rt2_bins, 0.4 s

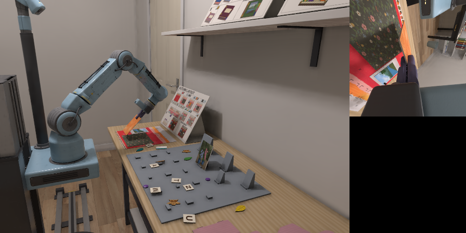R 450 223 124, -71 0 -70, -70 1 71, 1. Base. Camera 114 -1167 541, 37 89 -28, 93 -38 0

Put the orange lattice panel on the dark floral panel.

0 129 128 124 128 128 128 253 128 128 128
